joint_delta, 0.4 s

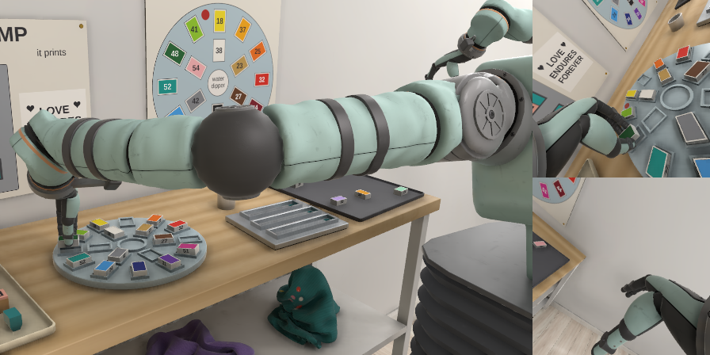R joints 85 91 -52 124 -130 90 -148, 506 -267 1010, 0 0 -100, 100 0 0, 81, tips 13 -10 103, 18 89 104, 3 90 105. L joints -6 88 9 72 135 -59 -31, 448 630 840, 4 -1 -100, -97 25 -4, 14, tips 13 -25 105, 18 -51 106, 3 -52 105. Torso joints 166. Base. Camera -345 806 1199, 79 -53 -31, -55 -84 5

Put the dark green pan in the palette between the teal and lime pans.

L508496492498495503499487t502484495i499512496m500505498 B500500500
